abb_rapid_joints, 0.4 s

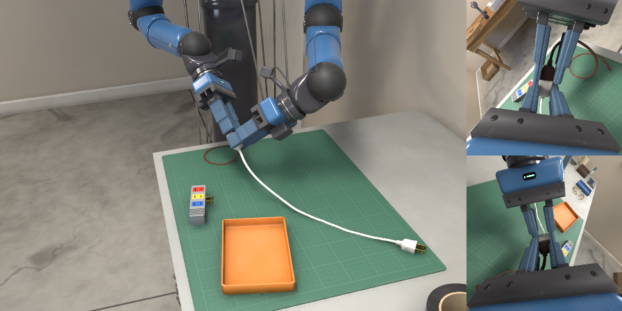R joints -14 -30 125 -5 -40 142, 423 -140 120, 81 15 -57, 52 -63 57, 23. L joints -23 18 75 53 -89 49, 451 -134 101, -26 -76 -59, -53 63 -57, 24. Torso joints 728. Base. Camera 1282 -339 589, -83 19 -52, 26 97 -5
T_ROB_R: MoveAbsJ [-14.4,-30.4,125.2,-4.8,-39.9,141.6], vmax, fine, tool0;
T_ROB_R: g_MoveTo 22.8;
T_ROB_L: MoveAbsJ [-22.7,17.9,74.9,53.4,-88.6,49.1], vmax, fine, tool0;
T_ROB_L: g_MoveTo 23.9;
Set_torso [728.0];
Set_base [0.0,0.0,0.0];

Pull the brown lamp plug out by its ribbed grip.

T_ROB_R: MoveAbsJ [-14.5,-32.2,127.2,-4.9,-40.0,141.8], vmax, fine, tool0;
T_ROB_R: g_MoveTo 0.0;
T_ROB_L: g_MoveTo 0.3;
Set_base [0.2,-0.1,0.0];
